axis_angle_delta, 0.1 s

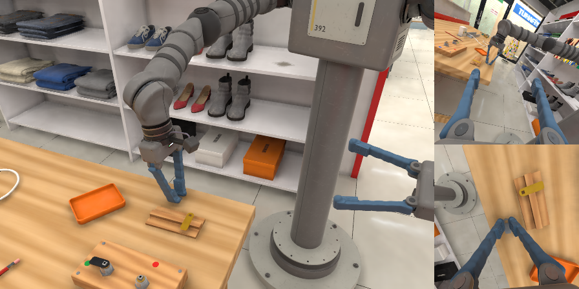R 699 -91 15, -4 17 -99, 98 21 0, 10. L 543 234 145, 21 -98 -7, -92 -22 32, 124. Camera 1077 357 538, -64 -54 -55, -64 77 -1

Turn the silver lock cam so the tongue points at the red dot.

right position: 0.0 0.0 0.5; rotation: 0.70 0.52 0.50 0.2; gripper: 0.9
left position: 0.0 0.0 0.0
